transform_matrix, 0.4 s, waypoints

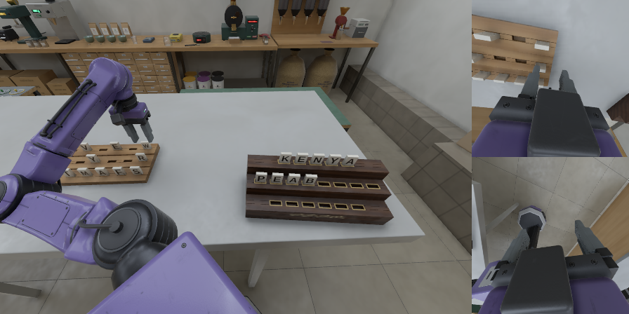R 430 -520 1386, 0 0 -100, -17 -99 0, 94. L 211 621 1162, 0 -1 -100, 72 -69 1, 42. Base. Head 45 46. Camera 107 57 1555, 49 49 -72, 71 -71 0
right matrix: 0.986 -0.168 0.001 0.430 -0.168 -0.986 0.002 -0.520 0.001 -0.002 -1.000 1.386; gripper: 0.094
left matrix: 0.694 0.720 0.004 0.211 0.720 -0.694 -0.008 0.621 -0.003 0.009 -1.000 1.162; gripper: 0.042
base: 0.000 0.000 0.000
head: 0.788 0.803

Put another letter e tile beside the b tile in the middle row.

right matrix: 0.986 -0.167 0.001 0.431 -0.167 -0.986 0.001 -0.520 0.000 -0.001 -1.000 1.386
left matrix: 0.673 0.740 0.002 0.134 0.740 -0.673 -0.002 0.744 0.000 0.003 -1.000 1.142
head: 0.785 0.801
